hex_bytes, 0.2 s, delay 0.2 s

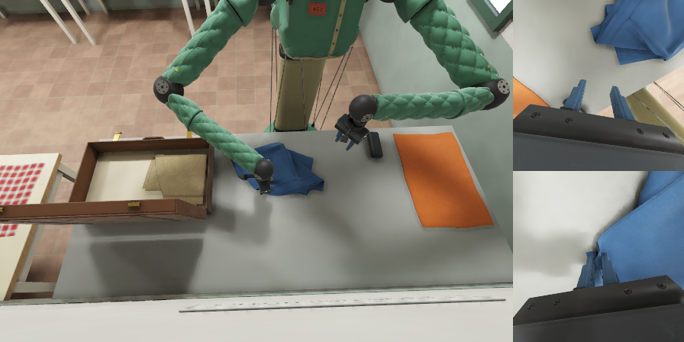R 9 1079 424, 0 100 -1, -20 1 98, 13. L 337 832 525, 0 100 0, -67 0 74, 45. Base. Camera 1894, -2 90 43, 100 2 0

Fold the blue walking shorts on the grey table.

8038167FA7F18087FEF29800800800800800800974800800800
